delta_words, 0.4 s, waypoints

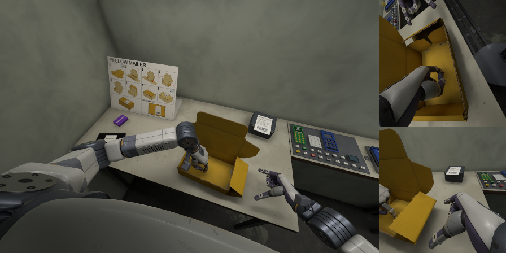R 276 595 181, -62 74 27, 40 0 92, 71, tips 15 -12 123, 15 104 124, 6 43 74, -10 40 66, -22 39 59. L 15 639 273, -36 93 2, -93 -36 7, 0, tips 32 -78 94, 28 -106 122, 5 -40 64, -10 -38 59, -22 -37 54. Head 18 52. Camera 1534, 0 79 62, 100 0 0

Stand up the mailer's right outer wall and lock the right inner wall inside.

R left 24 down 32 away 11 tipaway 2 tipleft 3 close 1t500500501i500502500m500500500r500500500l501500500 L left 2 down 7 tipleft 2 open 1t500500500i501488497m500500500r500500500l500500500
